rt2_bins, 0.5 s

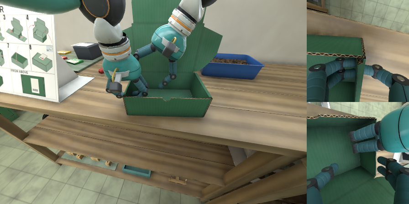R 499 44 84, 3 50 -87, 2 87 50, 84, tips 0 -51 145, 12 50 146, -12 50 146. L 457 98 30, 20 -1 -98, -4 100 -2, 6, tips 0 13 127, 12 -10 130, -12 -10 131. Base. Head 4 40. Camera 192 6 242, 76 5 -65, 7 -100 0

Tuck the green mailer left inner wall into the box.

0 130 132 118 130 128 137 85 128 128 128 128 128 128 128 128 128 128 128 128 128 128 128 255 128 128 128 128 128 128 128 128 128 128 128 128 128 128
